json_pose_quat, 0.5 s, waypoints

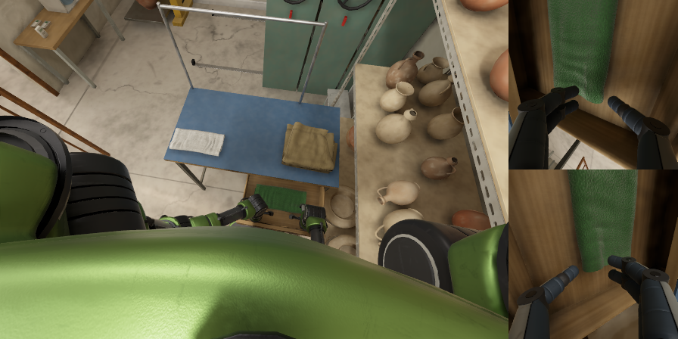R 271 -224 757, 46 0 -89, 89 0 46, 42, tips 0 -30 146, 12 29 147, -12 29 146. L 270 21 757, 46 0 -89, -89 1 -46, 41, tips 0 30 146, 12 -29 147, -12 -29 147. Base. Camera 85 8 1800, 35 6 -93, 16 -99 0
{"right": {"position": [0.271, -0.224, 0.757], "rotation": [0.166, 0.689, 0.686, 0.167], "gripper": 0.042, "thumb": [0.000, -0.030, 0.146], "index": [0.012, 0.029, 0.147], "middle": [-0.012, 0.029, 0.146]}, "left": {"position": [0.270, 0.021, 0.757], "rotation": [0.168, -0.685, 0.689, -0.165], "gripper": 0.041, "thumb": [0.000, 0.030, 0.146], "index": [0.012, -0.029, 0.147], "middle": [-0.012, -0.029, 0.147]}, "base": [0.000, 0.000, 0.000]}

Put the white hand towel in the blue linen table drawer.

{"right": {"position": [0.288, -0.207, 0.826], "rotation": [0.152, 0.692, 0.689, 0.150], "thumb": [0.000, -0.031, 0.146], "middle": [-0.012, 0.029, 0.147]}, "left": {"position": [0.288, 0.038, 0.826], "rotation": [0.151, -0.689, 0.693, -0.148], "gripper": 0.042, "thumb": [0.000, 0.031, 0.146]}}
